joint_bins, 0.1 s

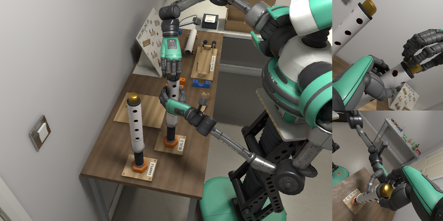R joints 114 60 -106 105 129 -65 -49, 421 -151 450, 1 -1 -100, 5 100 -1, 46, tips 15 16 125, 21 77 125, 3 77 126, -12 77 122, -27 80 109. L joints 11 12 -39 105 59 -20 50, 428 -147 369, -5 -100 2, -100 5 0, 42, tips 15 -14 125, 21 -71 125, 4 -72 126, -12 -72 121, -28 -69 109. Torso joints 445. Base. Camera 588 718 1114, -11 -70 -70, -99 14 1

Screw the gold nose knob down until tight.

123 113 131 110 136 101 88 122 128 128 128 128 128 128 128 128 128 128 128 128 128 128 128 128 128 128 128 128 128 128 73 128 128 128 128 128 128 128 128 128 128 128 128 128 128 128 128 128 128 128
